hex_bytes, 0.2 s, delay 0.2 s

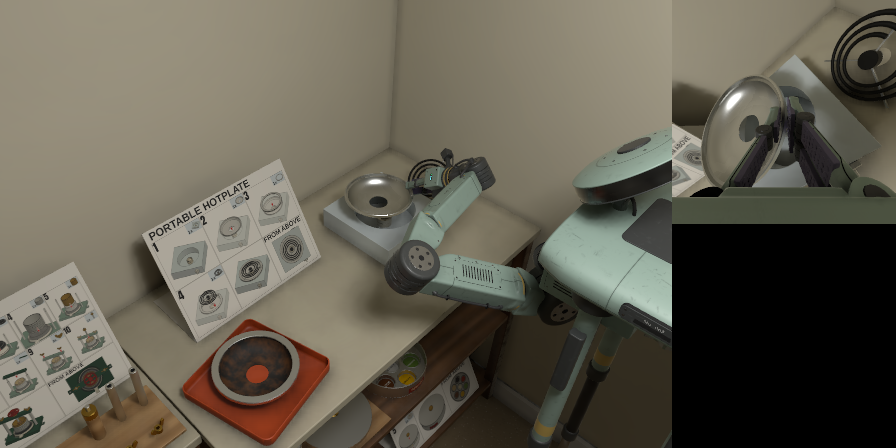R 209 1104 1418, -55 60 58, 82 50 27, 8. Camera 1256, 0 66 75, 100 1 0

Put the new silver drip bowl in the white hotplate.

7F084683B8157F27EBFFF
